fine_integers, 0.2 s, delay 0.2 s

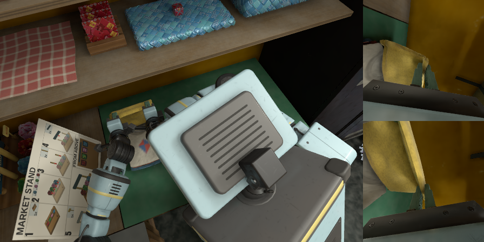R 637 -37 212, 86 -40 -32, 29 -12 95, 8. L 690 91 210, 86 -39 -32, 29 -14 95, 8. Base. Camera 127 216 980, 40 -33 -86, -70 -72 -4
63656,-3709,21230,16516,10639,7513,754,69000,9084,20987,16623,10654,7754,779,0,0,0

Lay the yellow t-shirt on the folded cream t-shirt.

61604,-2873,19938,16767,10815,7401,633,66944,9940,19835,16945,10856,7562,753,1,-5,-5
